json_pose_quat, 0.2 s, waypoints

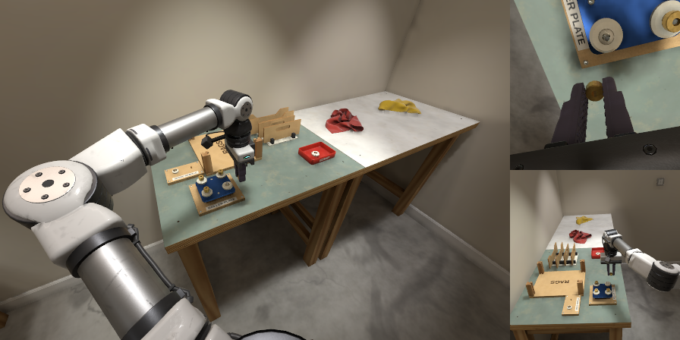R 718 155 97, 0 0 -100, 80 61 0, 17. Base. Camera 254 17 509, 76 15 -63, 19 -98 0
{"arm": {"position": [0.718, 0.155, 0.097], "rotation": [0.002, 0.444, 0.896, 0.001], "gripper": 0.017}, "base": [0.000, 0.000, 0.000]}

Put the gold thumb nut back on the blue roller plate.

{"arm": {"position": [0.712, 0.191, 0.095], "rotation": [0.002, 0.424, 0.905, 0.001], "gripper": 0.000}}
